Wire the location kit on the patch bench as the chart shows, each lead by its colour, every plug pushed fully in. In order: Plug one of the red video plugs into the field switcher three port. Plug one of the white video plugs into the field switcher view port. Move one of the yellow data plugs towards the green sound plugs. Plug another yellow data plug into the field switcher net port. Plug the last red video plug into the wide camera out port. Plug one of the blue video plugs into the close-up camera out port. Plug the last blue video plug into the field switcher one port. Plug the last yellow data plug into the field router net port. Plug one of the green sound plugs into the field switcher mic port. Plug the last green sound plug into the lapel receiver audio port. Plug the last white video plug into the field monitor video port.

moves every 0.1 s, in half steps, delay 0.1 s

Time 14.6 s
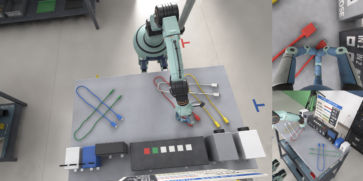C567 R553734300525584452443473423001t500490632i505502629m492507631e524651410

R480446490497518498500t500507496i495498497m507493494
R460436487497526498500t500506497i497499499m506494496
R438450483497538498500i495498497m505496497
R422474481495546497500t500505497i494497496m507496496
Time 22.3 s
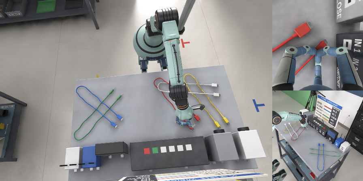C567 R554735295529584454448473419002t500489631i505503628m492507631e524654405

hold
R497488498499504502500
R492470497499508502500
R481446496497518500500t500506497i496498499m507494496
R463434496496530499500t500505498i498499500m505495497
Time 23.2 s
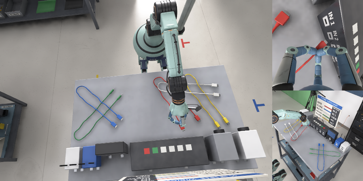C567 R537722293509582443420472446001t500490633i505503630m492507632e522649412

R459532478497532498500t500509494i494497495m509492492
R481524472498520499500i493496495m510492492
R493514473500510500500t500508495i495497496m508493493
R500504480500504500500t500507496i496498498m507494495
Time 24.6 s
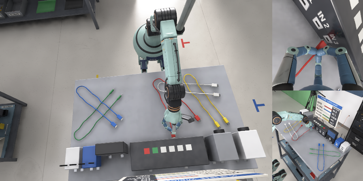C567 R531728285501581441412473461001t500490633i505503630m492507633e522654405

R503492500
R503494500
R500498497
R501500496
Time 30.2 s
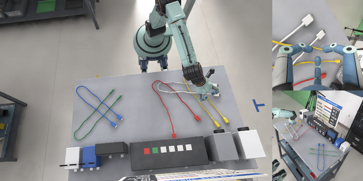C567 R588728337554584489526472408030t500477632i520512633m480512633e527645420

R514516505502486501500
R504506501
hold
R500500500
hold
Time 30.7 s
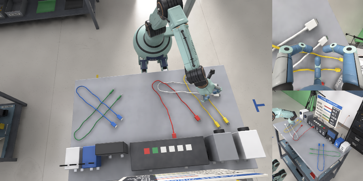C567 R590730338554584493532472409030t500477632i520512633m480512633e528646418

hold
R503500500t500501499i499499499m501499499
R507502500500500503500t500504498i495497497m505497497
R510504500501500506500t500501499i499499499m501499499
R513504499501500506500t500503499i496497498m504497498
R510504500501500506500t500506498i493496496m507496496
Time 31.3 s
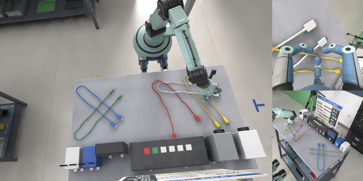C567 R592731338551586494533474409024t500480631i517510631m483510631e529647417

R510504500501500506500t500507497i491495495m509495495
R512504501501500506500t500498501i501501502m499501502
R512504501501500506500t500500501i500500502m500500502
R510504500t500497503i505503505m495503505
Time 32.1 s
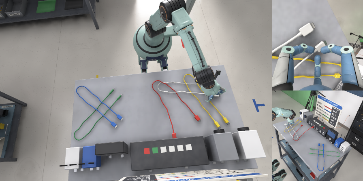C567 R596733338547588495534476409020t500482632i515509633m484509633e532648415

R503506500
R500506500
R500506500
R500506500
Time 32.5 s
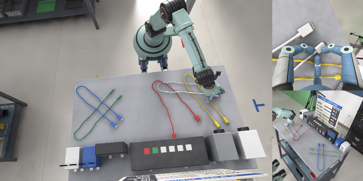C567 R597734338547588494534476409020t500482632i516509633m484509633e532649415

R500506500
R500500500
hold
hold
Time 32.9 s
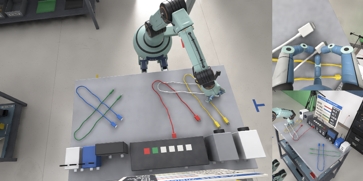C567 R596734338547588494534476409020t500482632i516509633m485509632e532648415

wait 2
Rm499499501
Rt500505500i496497500m503497500
R501504498t500501500i500499500m500499500
R500506500t500503499i496498498m504498498
R502506501t500500499i499500500m501499500
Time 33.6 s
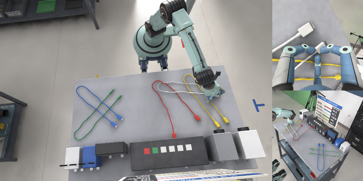C567 R596735338547588494534476409016t500484632i514508632m487509632e532649415

R502508501t500503499i496498498m503497499
Rt500504501i497498501m503497501
Ri501500501
Rt500499501m502497501
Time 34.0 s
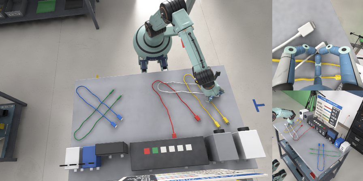C567 R596735338547588494534476409009t500487633i511507632m490508632e532649415

hold
Rt500503498i495497498m503497498
Rt500507496i491495495m506495495
Rt500509494i488494492m509493492
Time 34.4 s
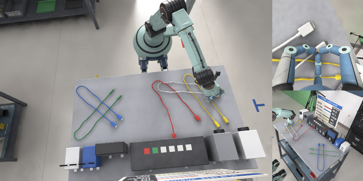C567 R596735338547588494534476409008t500487633i510505631m491507632e532649415

Rt500509494
R502506501t500507496i494497497
hold
Rt500507496m508493494
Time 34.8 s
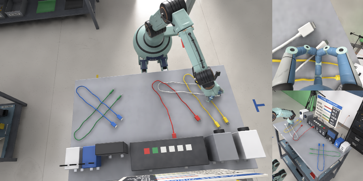C567 R596735338547588494534476409001t500490632i505503628m493507631e532649415

hold
hold
R502486497502506501500
R497464493503516500500
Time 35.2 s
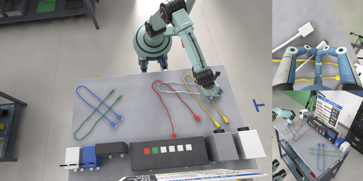C567 R596734338546588493532476408001t500490632i505503629m493507631e532648415

R477442484501526498500m507493495
R454430475500534497500t500506497i497499499m505494496
R436434469500538497500
R424446465500540500500i496498498m506493495
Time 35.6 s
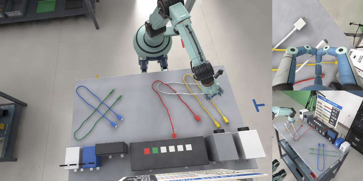C567 R588721332545587483509476403001t500490633i506503630m493507632e527644421

R415460461500540500500t500506496
R413470460500538500500t500507495i495498497m507492494
R409478459500538500500t500507496m506493495
R407486458498540499500m507492494
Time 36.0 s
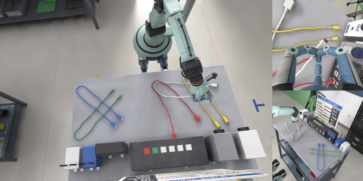C567 R568713323539587471481477405001t500490633i505503630m493507632e523642424

R407494458498540499500t500508495i494497496m508492493
R409500459499538502500t500509494i492496495m510491492
R409508459499538502500
R408514457497538500500m510491491
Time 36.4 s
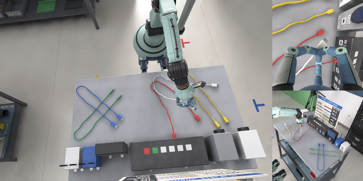C567 R548713314530587460454476414001t500490633i505502630m494507633e521642424

R409520455497538500500t500510493i492496494
R413526453498538503500
R416532452498538503500
R420536450497538500500
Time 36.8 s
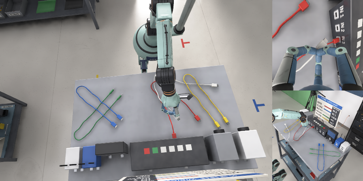C567 R528719304517586452432475431001t500490633i505502630m494507633e519645418

R430536447497538500500
R445536446498534503500
R464530450498528503500
R483520458498522503500
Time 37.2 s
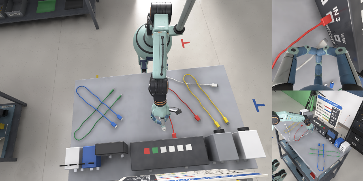C567 R515726292504586449417475451001t500490633i505502630m494507633e517651408

R495510469499512502500
R501504478t500509494i493497495m509491492
R500502486t500507495i495498497m507492494
R501500491497500500500
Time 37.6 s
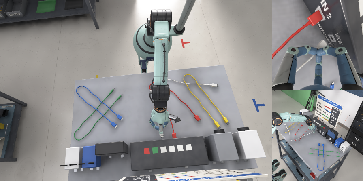C567 R514727287501586448414474455001t500490634i505502631m494507633e517655404

R502500494
hold
hold
R500500500
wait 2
R498496499501508498500
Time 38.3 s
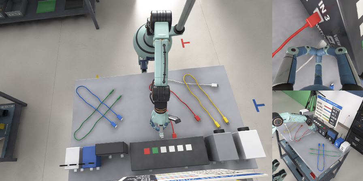C567 R515727286501585447414473456001t500490634i505502631m493507633e517655404

R498494499501514498500
R498492499500516497500
R498492499500514497500
R498496499500508500500
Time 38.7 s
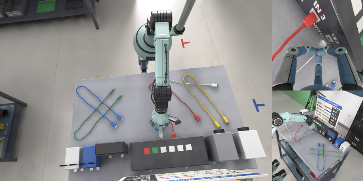C567 R514726286497585448410475464001t500490634i505502631m493507633e518655404

hold
R500500500
hold
hold
hold
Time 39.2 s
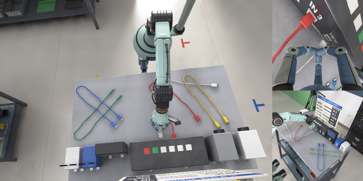C567 R514726286496585448409475466001t500490634i505502631m493507633e518655404

R501500498500500497500
R501500496496500495500
R499498494495500494500
R501498496
R501500496
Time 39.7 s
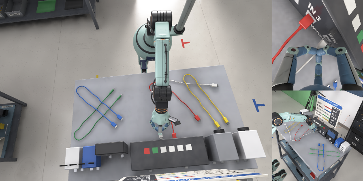C567 R514725285499584446409477467001t500490634i505502631m493507633e517655404

R502502494
R502500494
R501500496
R499498494t500508495i494497496m508492493
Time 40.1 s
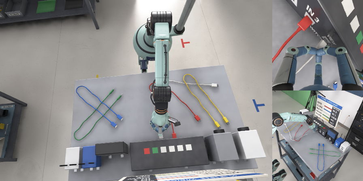C567 R514725284499584446409477466001t500490634i505502631m493507633e517656403

R500500493t500509494i493497495m509491492
R500500500t500510493i492496494m511491490
hold
hold
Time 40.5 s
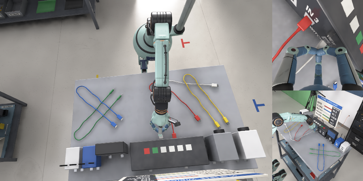C567 R514725284499584446409477466001t500490634i505502631m493507633e517656403

hold
hold
hold
Rt500509494i493497495m509491492
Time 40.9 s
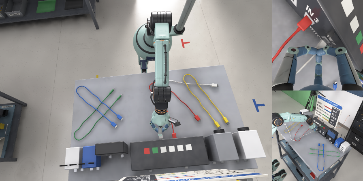C567 R514725284499584446409477466001t500491633i505502631m494508633e517656403

R500500503
R500500507
R498500506i493496495
R496502502
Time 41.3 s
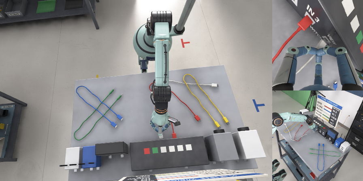C567 R514725285499584446409477466001t500491634i505503631m493508633e517655404

R498502499
R501502496
R502500494
R500500493
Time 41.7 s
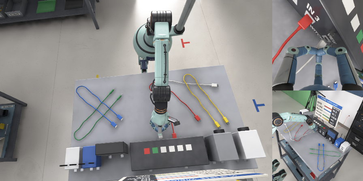C567 R514726284499584446409477466001t500491634i505503631m493508633e517656403

R499500494
R499500494
R502500494t500510493i492496494m510490491
R503500492m511490490
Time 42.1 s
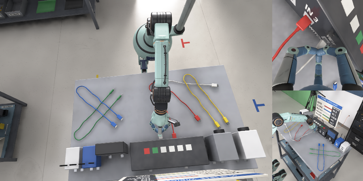C567 R514726283499584446409477466001t500491634i505503631m493508633e517656402

R500500500
hold
hold
hold
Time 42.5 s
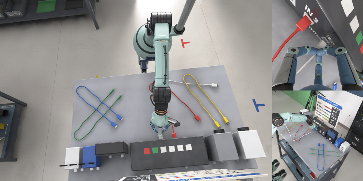C567 R514726283499584446409477466001t500491634i505503631m494508633e517656402

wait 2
R501498496496500499500
R502498494493500500500t500511492i491495493
R503500492490500500500m512489489
R504502488489500502500
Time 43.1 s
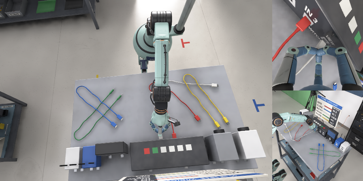C567 R514725283499582442409476467001t500491634i505502631m493508633e517655404

R502502487489502502500
R502502487492502501500
R502500484
R502502484497500500500
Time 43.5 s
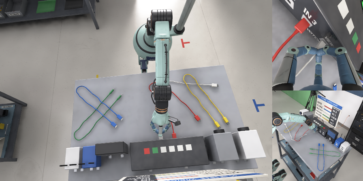C567 R514726281498578438409473469001t500490634i505502631m493508633e518655404

R502500484
R501500481
hold
hold
R500500490
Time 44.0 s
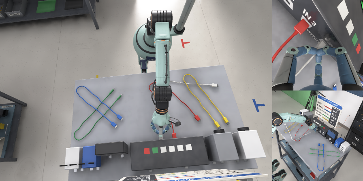C567 R515726281498578438409473469001t500490633i505502630m493507633e518655404

R500500497
R500500497498500499500
hold
hold
